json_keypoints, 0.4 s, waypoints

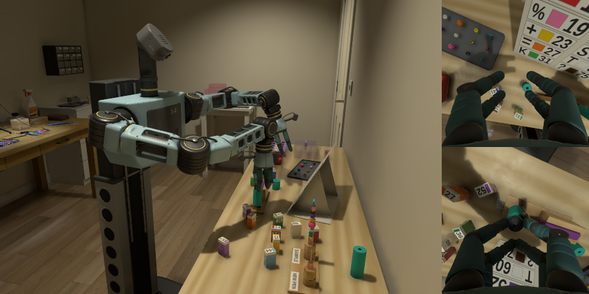R 442 128 96, 0 0 -100, -54 84 0, 17, tips 19 -16 130, 19 17 130, -19 5 126, -19 -5 126. L 444 386 172, 32 13 -94, 37 -93 0, 34, tips 19 25 131, 19 -25 131, -19 -25 131, -19 25 131. Base. Camera 826 -926 575, -45 85 -28, 89 46 -1
{"right": {"points": [442.3, 128.0, 215.6, 451.8, 112.3, 95.6, 431.7, 143.8, 95.7], "thumb": [18.8, -16.3, 130.2], "index": [18.6, 17.2, 130.4], "middle": [-18.6, 5.5, 126.0], "ring": [-18.6, -5.1, 126.1]}, "left": {"points": [405.6, 370.3, 284.5, 454.4, 361.0, 171.9, 434.4, 411.0, 172.0], "thumb": [19.0, 25.2, 130.7], "index": [18.6, -24.9, 131.2], "middle": [-18.6, -25.0, 130.7], "ring": [-18.6, 24.7, 131.3]}, "base": [0.0, 0.0, 0.000]}

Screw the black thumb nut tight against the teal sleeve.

{"right": {"points": [444.7, 116.7, 215.0, 444.0, 105.7, 95.0, 445.8, 127.9, 95.0], "thumb": [18.7, 4.2, 121.0], "index": [18.6, -12.5, 114.5], "middle": [-18.6, -10.6, 116.5], "ring": [-18.6, 11.4, 115.6]}, "left": {"points": [405.4, 370.3, 284.4, 454.3, 361.0, 171.9, 434.2, 411.1, 172.0], "thumb": [19.0, 25.1, 130.8], "index": [18.6, -25.2, 131.0], "middle": [-18.6, -25.1, 130.6], "ring": [-18.6, 24.6, 131.4]}, "base": [-0.1, 0.0, 0.000]}
